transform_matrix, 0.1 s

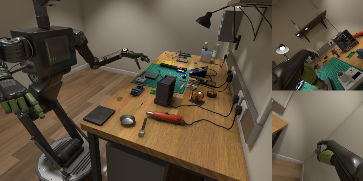R 422 -441 246, 41 -11 -91, 87 -23 43, 0, tips 33 78 95, 29 110 121, 6 40 64, -10 37 59, -22 37 54. L 430 558 129, 70 -13 -70, -68 18 -71, 96, tips 15 11 123, 24 -105 124, 6 -105 126, -10 -39 64, -21 -38 58. Camera 878 -694 575, -33 82 -47, 92 40 4
right matrix: 0.256 0.875 0.411 0.422 0.967 -0.233 -0.107 -0.441 0.002 0.425 -0.905 0.246; gripper: 0.000; thumb: 0.033 0.078 0.095; index: 0.029 0.110 0.121; middle: 0.006 0.040 0.064; ring: -0.010 0.037 0.059; little: -0.022 0.037 0.054
left matrix: -0.217 -0.678 0.702 0.430 -0.975 0.181 -0.127 0.558 -0.041 -0.712 -0.701 0.129; gripper: 0.096; thumb: 0.015 0.011 0.123; index: 0.024 -0.105 0.124; middle: 0.006 -0.105 0.126; ring: -0.010 -0.039 0.064; little: -0.021 -0.038 0.058

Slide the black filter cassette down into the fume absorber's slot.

right matrix: 0.256 0.875 0.412 0.422 0.967 -0.233 -0.107 -0.440 0.002 0.425 -0.905 0.246; index: 0.029 0.109 0.121
left matrix: -0.330 -0.721 0.609 0.457 -0.943 0.277 -0.183 0.515 -0.037 -0.635 -0.772 0.132; index: 0.023 -0.106 0.124; middle: 0.006 -0.106 0.126; ring: -0.010 -0.040 0.066; little: -0.021 -0.038 0.059
